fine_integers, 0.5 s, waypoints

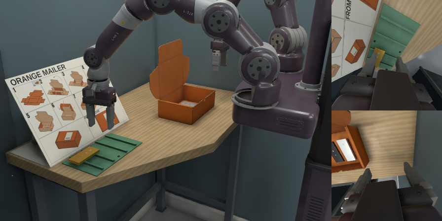R 379 -363 161, 0 0 -100, 2 -100 0, 94. L 515 328 111, 1 0 -100, -97 -23 -1, 56. Base. Camera -168 1107 582, 45 -80 -39, -87 -50 1
37882,-36262,16148,-31381,-317,-39,9400,51482,32755,11064,-24654,19443,-104,5642,0,0,0

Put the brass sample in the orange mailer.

37888,-36212,16164,-31389,-317,-32,9400,53381,39468,7420,-22209,22079,-49,5642,-2,2,0
